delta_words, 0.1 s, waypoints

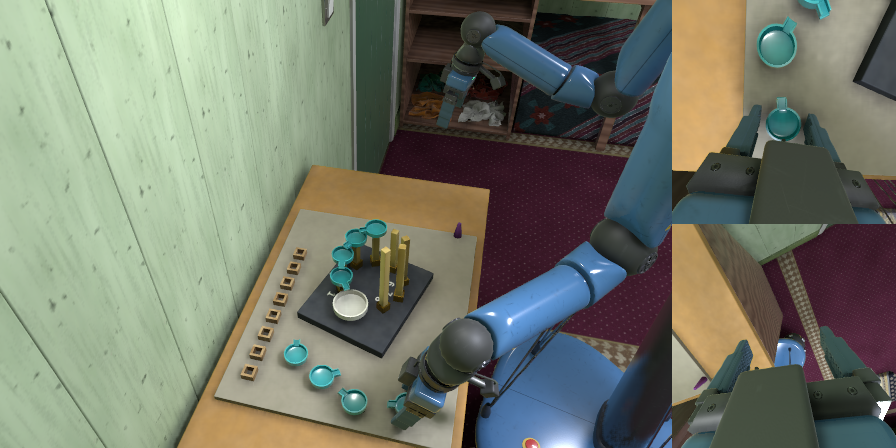R 262 782 1225, -15 98 8, 47 0 88, 94. L 94 903 500, -32 94 12, 34 0 94, 60. Camera 935, -2 69 73, 100 3 0

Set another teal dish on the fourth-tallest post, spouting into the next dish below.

R left 1 up 1 L right 0 tipaway 0 close 40
